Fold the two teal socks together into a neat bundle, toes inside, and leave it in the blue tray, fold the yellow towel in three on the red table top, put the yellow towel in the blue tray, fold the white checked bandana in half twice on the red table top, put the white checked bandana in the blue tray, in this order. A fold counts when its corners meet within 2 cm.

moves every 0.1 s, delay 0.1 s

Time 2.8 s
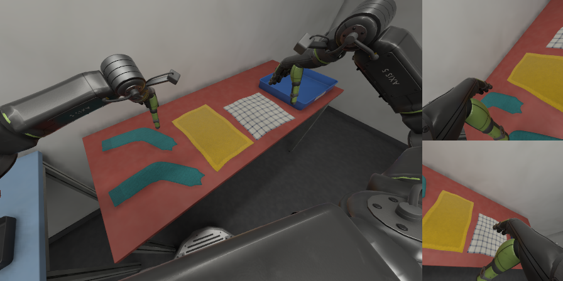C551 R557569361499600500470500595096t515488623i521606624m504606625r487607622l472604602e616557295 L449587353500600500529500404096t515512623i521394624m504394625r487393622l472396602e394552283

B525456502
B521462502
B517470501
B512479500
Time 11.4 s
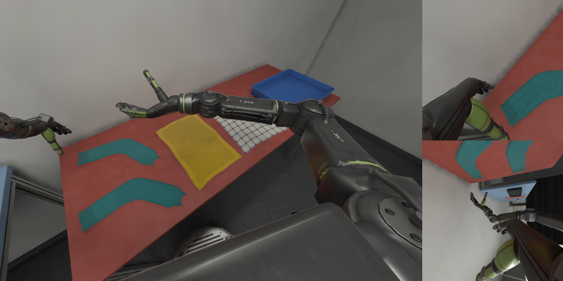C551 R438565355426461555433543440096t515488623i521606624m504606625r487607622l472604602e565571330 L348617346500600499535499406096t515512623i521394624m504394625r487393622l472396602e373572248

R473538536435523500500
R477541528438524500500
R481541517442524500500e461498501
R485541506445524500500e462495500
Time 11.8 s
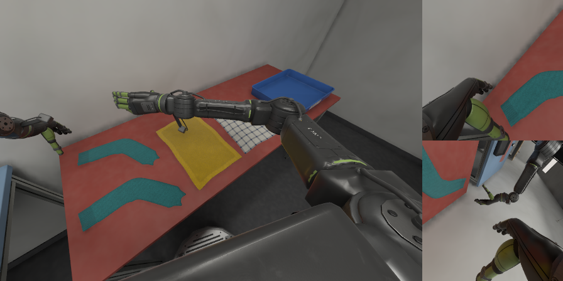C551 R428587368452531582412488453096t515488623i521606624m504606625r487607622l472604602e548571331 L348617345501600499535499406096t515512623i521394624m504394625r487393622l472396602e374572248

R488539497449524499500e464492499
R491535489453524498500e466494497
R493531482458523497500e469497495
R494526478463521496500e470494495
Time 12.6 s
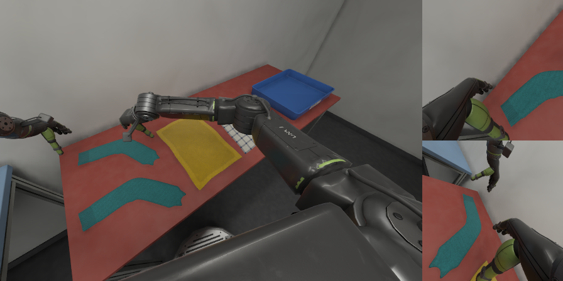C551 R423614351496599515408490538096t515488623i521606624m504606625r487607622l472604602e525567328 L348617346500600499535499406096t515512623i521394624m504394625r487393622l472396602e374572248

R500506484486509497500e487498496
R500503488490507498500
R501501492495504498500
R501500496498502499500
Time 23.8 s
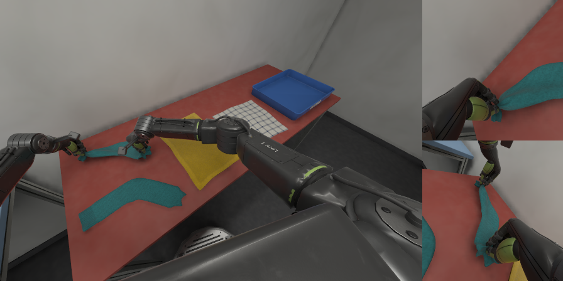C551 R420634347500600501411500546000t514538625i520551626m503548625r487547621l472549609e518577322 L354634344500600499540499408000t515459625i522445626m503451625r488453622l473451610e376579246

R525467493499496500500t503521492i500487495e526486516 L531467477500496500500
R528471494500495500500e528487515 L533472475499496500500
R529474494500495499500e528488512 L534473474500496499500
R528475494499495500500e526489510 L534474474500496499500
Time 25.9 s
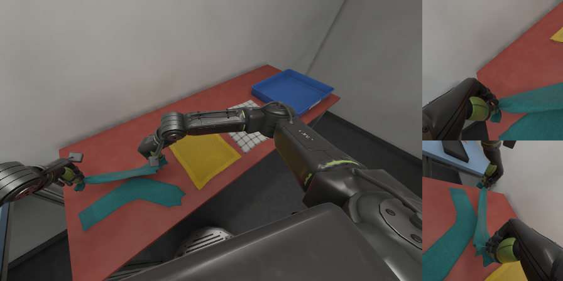C551 R447623320500600500402500520000t515538625i522550626m503548625r487547621l472549609e547576330 L385622302500600500561500421000t514459625i521445626m503451625r488453622l473451610e367563211

R511529469 L509527469
R512531472 L507529471
R511531477 L505530475
R509530482 L504530480
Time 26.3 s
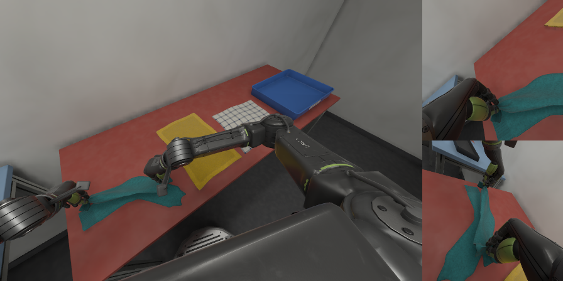C551 R452636307500600500402500520000t515538625i522550626m503548625r487547621l472549609e550587326 L389635289500600500561500421000t514459625i521445626m503451625r488453622l473451610e368559205

R506526489 L502526488
R504520495 L501520494
R502511498 L501510497
hold
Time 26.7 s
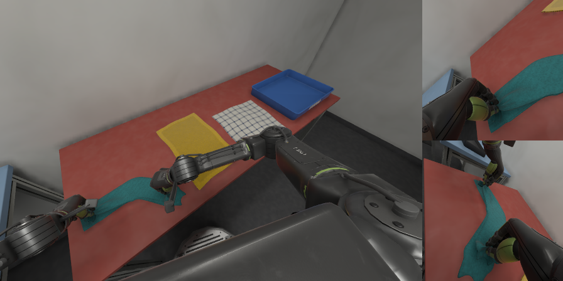C551 R454647303500600500402500520000t515538625i522550626m503548625r487547621l472549609e551592323 L389646284500600500561500421000t514459625i521445626m503451625r488453622l473451610e368562205

L501499499
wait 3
L501499500
L501499501
hold
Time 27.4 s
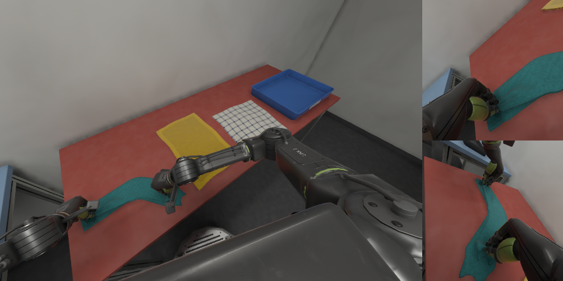C551 R454647303500600500402500520000t515538625i522550626m503548625r487547621l472548609e551592323 L389646284500600500561500421000t514459625i521445626m503451625r488453622l473451610e368562206

hold
hold
R503499499t502517494i498491497m501498499r500503501l499503500 Lt502484494i499510496m501501499r500498500l499497500
R504499499t501502498i499508501m500511501r500509501l498512502 Lt501499498i500499499m501491501r500492500l497488501
R505499499t500484499i500522500m500523501r498528502l499524501 Lt501516499i500486499m501484500r499477500l497478501
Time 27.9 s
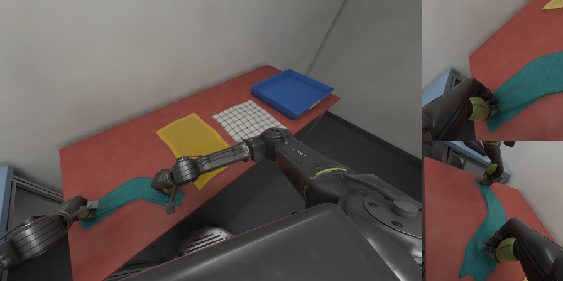C551 R454647303500600500402500520000t514538625i522550626m504549625r487548622l472550609e551592323 L389646285500600500561500421000t515459625i521444626m504450625r488452622l472450610e368562206

R505498499t501478499i500526500m500525500r499527500l501525500 Lt500522500i500484499m500481500r499475500l501476499
R504498499t500478500i500522498r501520499 L501498499t500522500i500483499m500484500r500482500
R504499499t500489500i500511499m501509500l502509499 Lt500511500i500491500m500489500r501492499l502492499
R505499499l501504499 Li500497500m500495500
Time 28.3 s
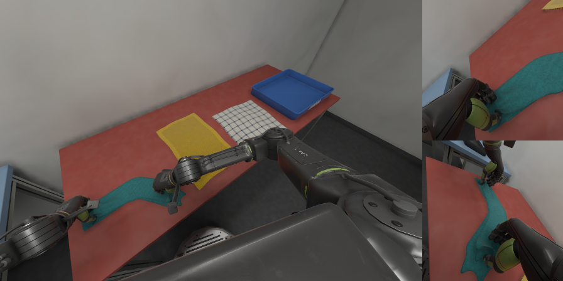C551 R456647303500600500402500520043t515518624i521576626m504575625r487577622l472576610e553592323 L389646284500600500561500421036t515479624i521427625m504429625r487427622l472425609e368562205

R504497498500499500500 L501496500
R500487500500497500500e496488507 L500484500r500499500
R494476502500494500500l500501500 L497471502501501500500
R484474504500490500500 L490462506500503500500
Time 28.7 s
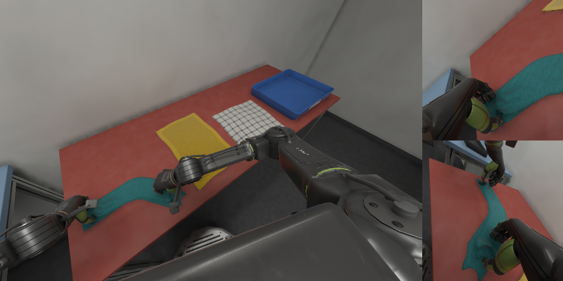C551 R456643303500600500401500517046t515516624i521577626m504577626r488578622l473579609e552588326 L388641285500600500561500421040t515481624i521426625m504426625r488425621l472423609e368558204

R474478506500488500500 L481459511500505500500
R467485509500488500500 L474462515500506500500
R464493510500489500500 L469467517500507500500
R465496510500490501500 L469470517500507500500
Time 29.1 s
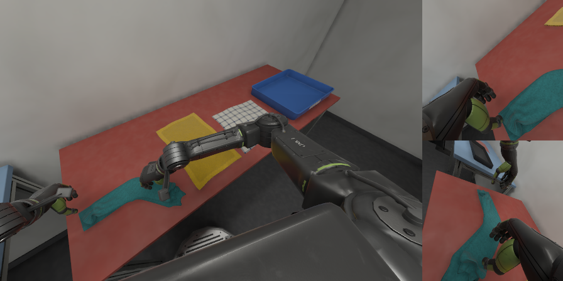C551 R444636306501600500400501499046t515516624i521577626m504577626r488578622l473580609e539580328 L379625290500600500555500416040t515481624i521426625m504426625r488425621l472423609e369549200

R469497509500491501500 L473474515500506500500
R476497507500493501500 L479479512500505500500
R483498505500495501500 L485484509500504500500
R492498502 L493490504
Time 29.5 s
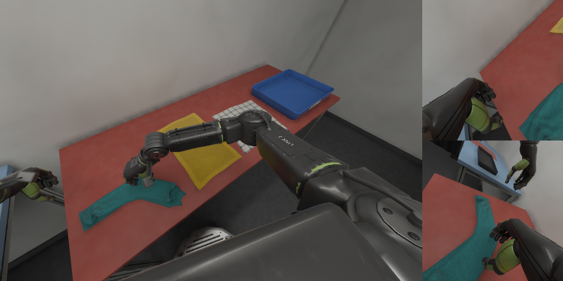C551 R431635309501600499401500486046t515516624i521577626m504577626r488578622l473580609e529578327 L368615296500600500547500412040t515481624i521426625m504426625r488425621l472423609e369548200

R499499500501499500500
hold
hold
hold
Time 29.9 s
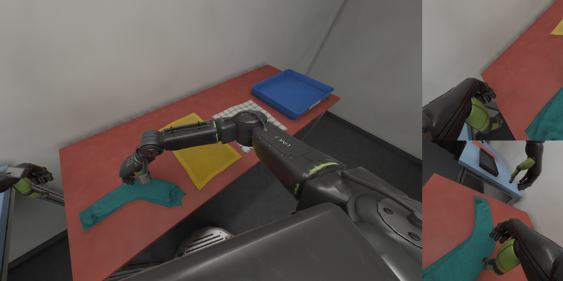C551 R429635310501600500401501485046t515516624i521577626m504577626r488578622l473580609e528578326 L366614297500600500546500411040t515481624i521426625m504426625r488425621l472423609e369548200

hold
R499504498
R494512496
R491519494
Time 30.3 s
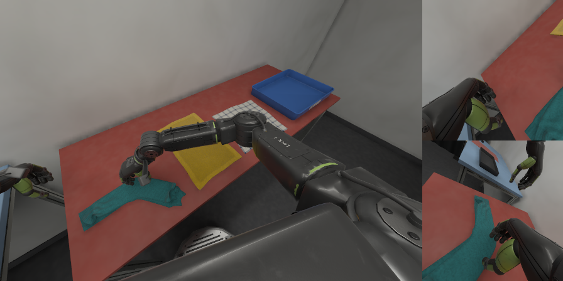C551 R428638309501600500401501485046t515516624i521577626m504577626r488578622l473580609e526579325 L366614297500600500546500411040t515481624i521426625m504426625r488425621l472423609e369548200

R491523494
R493522495
R497518497
R500513498
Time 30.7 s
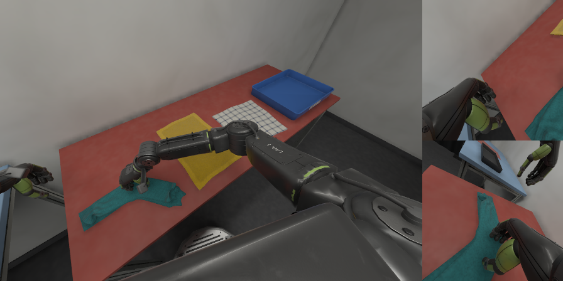C551 R425647307501600500401501485046t515516624i521577626m504577626r488578622l473580609e523585322 L366614297500600500546500411040t515481624i521426625m504426625r488425621l472423609e369548200

R501506499
R501502500
R501502500t500501500 L501499500
L501499500
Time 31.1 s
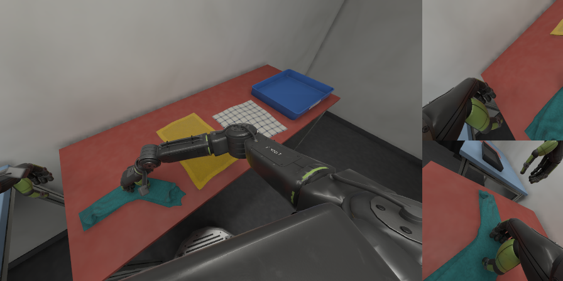C551 R424649308500600500401500485046t515516624i521577625m504577625r488578622l473580609e522586321 L366614297500600500546500411040t515481624i521426625m504426625r488425621l472423609e369548201

R502502499i499500500m499501500
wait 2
Rt501501500
hold
Ri500501500
Rt501505500i500495500m500496500r500495500l500496500
hold
Rm500496500r500495500l500496500
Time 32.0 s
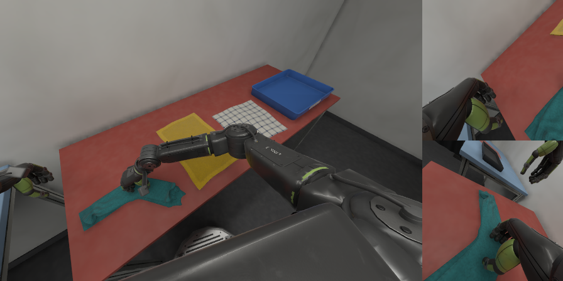C551 R424649307500600500401500485041t515518624i520574625m504574625r488574622l473577609e522586321 L366614297500600500546500411040t515481624i521426625m504426625r488425621l472423609e369548201

R502502500t500504500i501495500m500496500r500495500l500496500
Rt500504500i501495500m500496500r500495500l500496500
Rt500504500i500495500m500496501r500495500l500496500
Rt500504500i500495500m500496501r500495500l500495500
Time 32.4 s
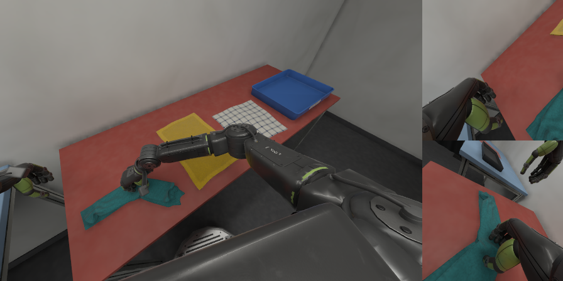C551 R424649308500600500401500485033t515521624i521569626m504570625r488569622l473572609e522586321 L366614297500600500546500411040t515481624i521426625m504426625r488425621l472423609e369548201

Rt500505500i500495500m500496500r500495500l500495500
Rt500505500i500494500m500495500r500495500l500495500
Rt500505500i500494500m500495500r500495500l500495500
Rt500505500i500494500m500496500r500495500l500495500
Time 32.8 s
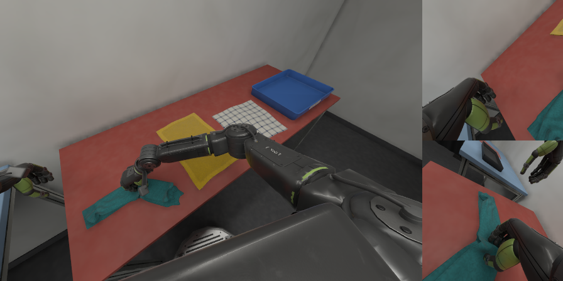C551 R424649308500600500401500485023t515525625i521563626m504564625r488562622l472566609e522586321 L366614297500600500546500411040t515481624i521426625m504426625r488425621l472423609e369548201

Rt500506500i500494500m500495500r500495500l500494500
Rt500506500i500494500r500494500l500494500
Rt500506500i500493500m500496501r500494500l500494500
Rt501506499i500493499m500496500r500494500l500494500
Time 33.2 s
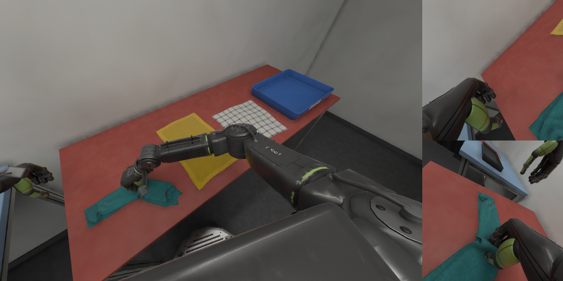C551 R424649308500600500401500485012t514530625i521557626m504558625r488556622l472559609e522586321 L366614297500600500546500411040t515481624i521426625m504426625r488425621l472423609e369548201

Rt501507500i500492499m500495500r500494500l500494500
R502502500i500493499m500495500r500494499l500494500
Rt500507499i500493498m500495500r500495499l501494500
Rt500502499m500495500
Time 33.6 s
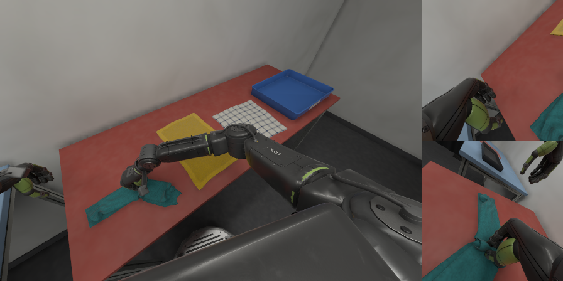C551 R424649308500600500401500485005t515532626i522551626m504553626r488549622l472551610e522586321 L366614297500600500546500411040t515481624i521426625m504426625r488425621l472423609e369548201

R503502499i499497499m500494500
Rt501506498i499498499m500498499
Rt501514497i499494498m501498498
Rt502522493i499490496m501497497
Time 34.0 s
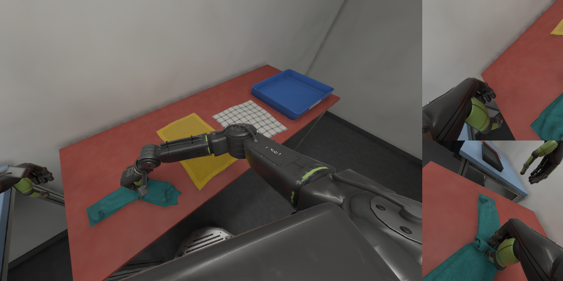C551 R424649307500600500401500485004t514532625i521551626m504551625r488547621l473549610e522586321 L366614297500600500546500411040t515481624i521426625m504426625r488425621l472423609e369548201

Rt503526491i499487495m501495497
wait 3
Rt502525491m500493497
R502502499
hold
R502500499i497487495
R502487499
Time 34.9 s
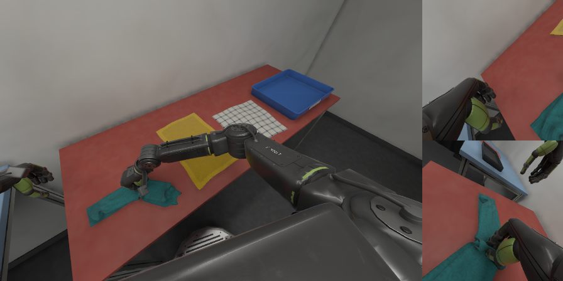C551 R424649308500600500401500485003t515534625i523551626m504552626r488547621l473549610e522586321 L366614297500600500546500411040t515481624i521426625m504426625r488425621l472423609e369548201

R502471500
R504456501t503525491
R508448502
R514446504e511472514
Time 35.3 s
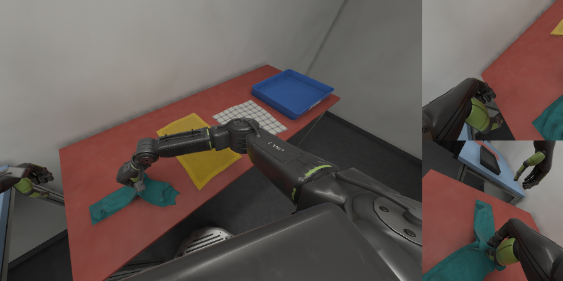C551 R426635308500600500401500485003t514534625i521551626m504552626r488547621l473549610e525578325 L366614297500600500546500411040t515481624i521426625m504426625r488425621l472423609e369548200

R520449506499501500500e515472514
R526453509e523476513
R532458512e528477512
R538463514
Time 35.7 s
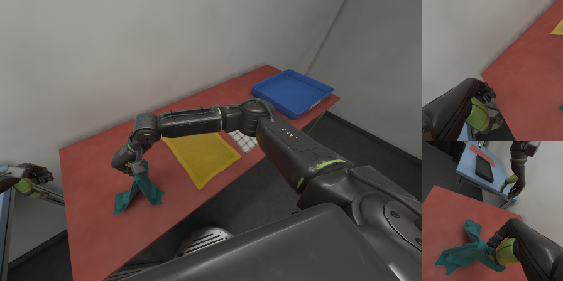C551 R435614312500600500401500486003t514534625i521551626m504552626r488547621l473549610e535567331 L366614297500600500546500411040t515481624i521426625m504426625r488425621l472423609e369548200

R542467515500500500500
R544471516
R544473517500501499500
R544473517
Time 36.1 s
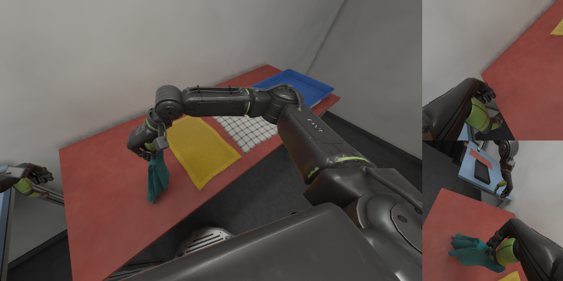C551 R452600319500600500401500486003t514534625i521551626m504552626r488547621l473549610e553560334 L366613297500600500546500411040t515481624i521426625m504426625r488425621l472423609e369548200

R545473517
R546475518500501500500
R547478518e541489491
R548480518
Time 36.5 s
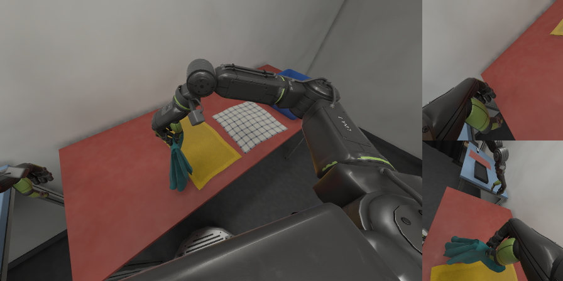C551 R472589327500600500401500488003t514534625i521551626m504552626r488547621l473549610e572556331 L366614297500600500546500411040t515481624i521426625m504426625r488425621l472423609e369548200

R549483519
R549486519
R549489519500501499500
R550492519
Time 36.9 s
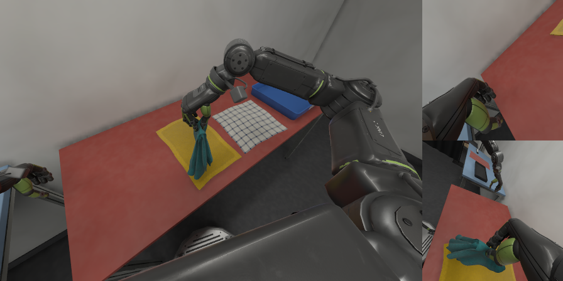C551 R493583335500600500401500488003t514534625i521551626m504552626r488547621l473549610e589555324 L366614297500600500546500411040t515481624i521426625m504426625r488425621l472423609e369548200

R551495519
R551496520e529497479
R551496520500501500500e526495479
R551496519
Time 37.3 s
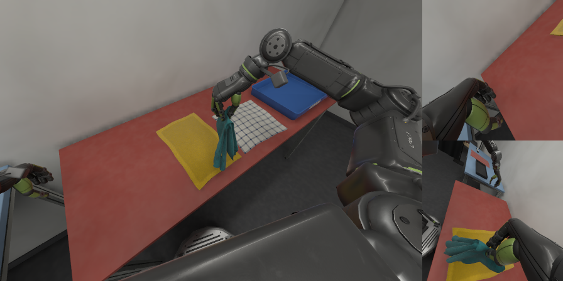C551 R515581344500600500401500489003t514534625i521551626m504552626r488547621l473549610e602554314 L366614297500600500546500411040t515481624i521426625m504426625r488425621l472423609e369548200

R550496519
R551496520
R551496520500501499500
R550496519
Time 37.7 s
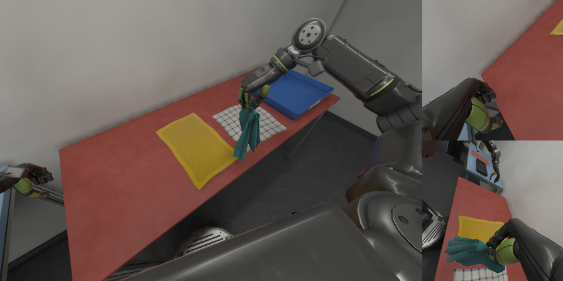C551 R537579353500600500401500490003t514534625i521551626m504552626r488547621l473549610e610554307 L366614297500600500546500411040t515481624i521426625m504426625r488425621l472423609e368548200

R550497519
R547497518
R544497516
R534497513e501495500
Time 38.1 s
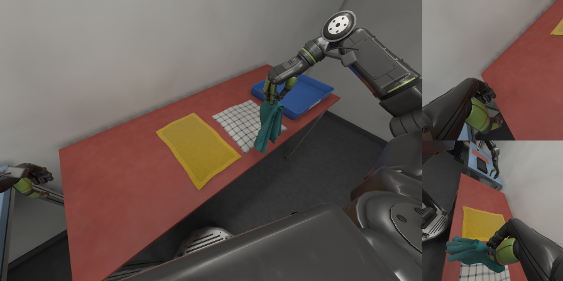C551 R558578362500600499400500490003t514534625i521551626m504552626r488547621l473549610e612554304 L366613297500600500546500411040t515481624i521426625m504426625r488425621l472423609e368548200

R525497509
R514498504501501499500
R504499501
hold
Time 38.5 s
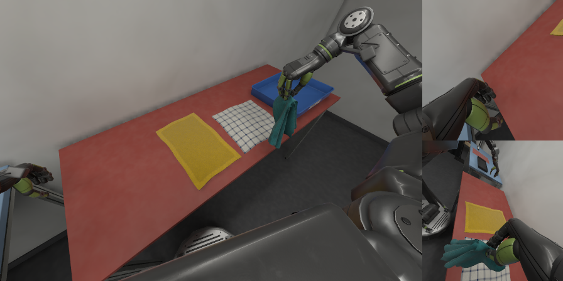C551 R567578365500600500400500491003t514534625i521551626m504552626r488547621l473549610e612552304 L366614297500600500546500411040t515481624i521426625m504426625r488425621l472423609e368548200

hold
hold
hold
hold
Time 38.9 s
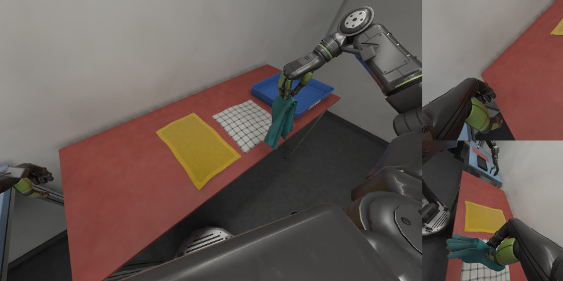C551 R567578365501600500400501491003t514534625i521551626m504552626r488547621l473549610e612552304 L366614297500600500546500411040t515481624i521426625m504426625r488425621l472423609e368548200

R499499499
hold
hold
hold
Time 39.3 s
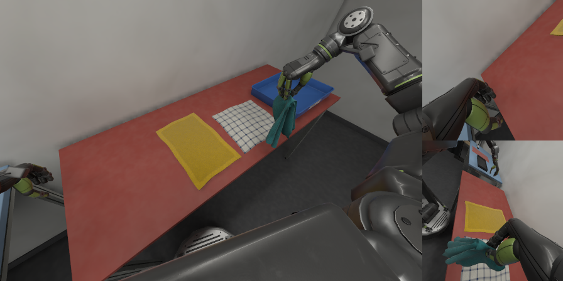C551 R567578365501600500400501491003t514534625i521551626m504552626r488547621l473549610e612552304 L366614297500600500546500411040t515481624i521426625m504426625r488425621l472423609e368548200

hold
hold
hold
B501496501
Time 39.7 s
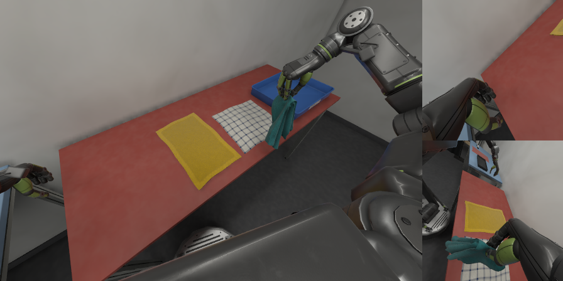C551 R567578365501600500400501491003t514534625i521551626m504552626r488547621l473549610e612552304 L366614297500600500546500411040t515481624i521426625m504426625r488425621l472423609e368548200

B502489503
B503480506
B505471508
B506462510
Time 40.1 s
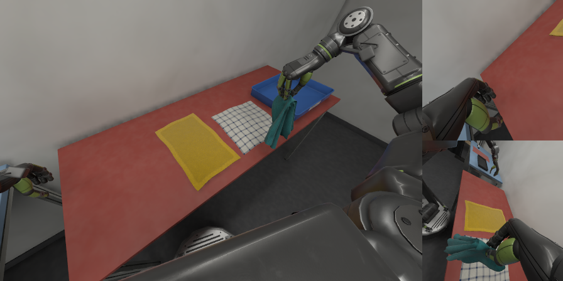C551 R567577366501600500400501491003t514534625i521551626m504552626r488547621l473549610e615552306 L366614298501600500546500411040t515481624i521426625m504426625r488425621l472423609e372548202

B507455512
B509449514
B510444515
B510441516
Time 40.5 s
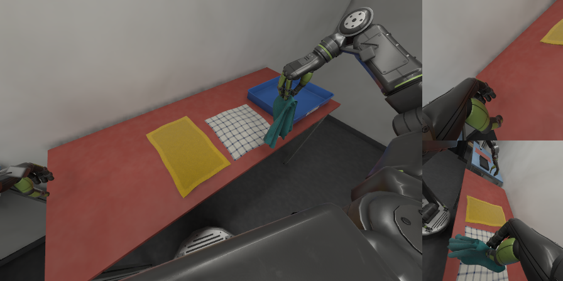C551 R567578366501600500400501491003t514534625i521551626m504552626r488547621l473549610e614552307 L366613298500600500546500411040t515481624i521426625m504426625r488425621l472423609e372548202

B510439517
B511439518
B511440517
B510441516
